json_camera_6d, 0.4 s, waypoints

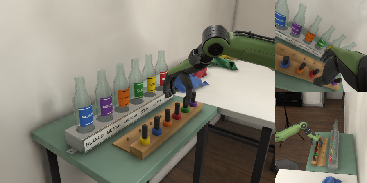R 130 19 768, 1 92 38, -66 -28 70, 64, tips 15 7 124, 21 86 125, 3 87 125, -13 86 122. Base. Camera 1237, -1 -92 -38
{"arm": {"position": [0.130, 0.019, 0.768], "rotation": [-0.753, 0.260, -0.605, -0.658, -0.279, 0.699], "gripper": 0.064, "thumb": [0.015, 0.007, 0.124], "index": [0.021, 0.086, 0.125], "middle": [0.003, 0.087, 0.125], "ring": [-0.013, 0.086, 0.122]}, "base": [0.000, 0.000, 0.000]}

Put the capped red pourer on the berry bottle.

{"arm": {"position": [0.130, 0.057, 0.783], "rotation": [-0.704, 0.280, -0.653, -0.710, -0.259, 0.654], "gripper": 0.029, "thumb": [0.015, 0.026, 0.124], "index": [0.021, 0.066, 0.125], "middle": [0.004, 0.068, 0.125], "ring": [-0.013, 0.066, 0.122]}, "base": [0.000, 0.000, 0.000]}
